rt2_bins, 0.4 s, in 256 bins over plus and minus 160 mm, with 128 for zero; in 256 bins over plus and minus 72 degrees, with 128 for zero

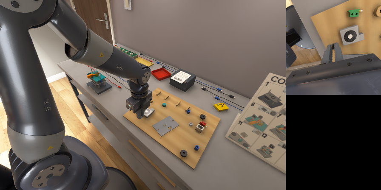R 405 -61 50, -1 -2 -100, 99 -13 -1, 10. Base. Camera 99 -297 522, 60 44 -67, 59 -81 0

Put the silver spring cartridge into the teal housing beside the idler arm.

0 129 133 128 157 124 123 255 128 128 128
